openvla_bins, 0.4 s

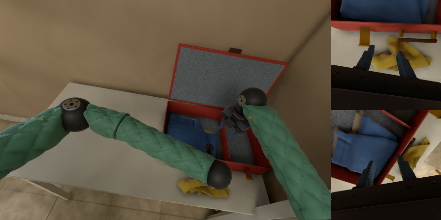R 276 98 681, -13 64 76, 54 69 -49, 50. L 147 258 666, -6 28 96, 94 35 -4, 50. Base. Camera 799, 12 -64 -76

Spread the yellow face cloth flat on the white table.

128 127 126 130 117 113 115 138 147 142 135 123 110 116 128 128 128
